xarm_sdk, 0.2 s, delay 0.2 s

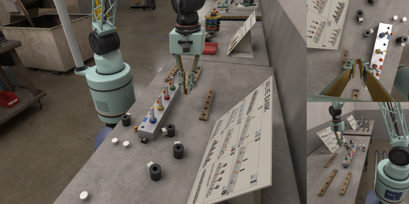R -194 -568 153, 0 -2 -100, -6 100 -2, 13. Base. Camera -866 -736 582, 72 36 -59, 40 -91 -7
arm.set_servo_cartesian([-193.6, -567.6, 153.3, -179.1, -0.1, -176.4])
arm.set_gripper_position(60)
base.move(0.0, 0.0, 0.0)

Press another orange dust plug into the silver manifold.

arm.set_servo_cartesian([-261.2, -483.1, 173.3, -180.0, -0.2, -176.5])
arm.set_gripper_position(0)
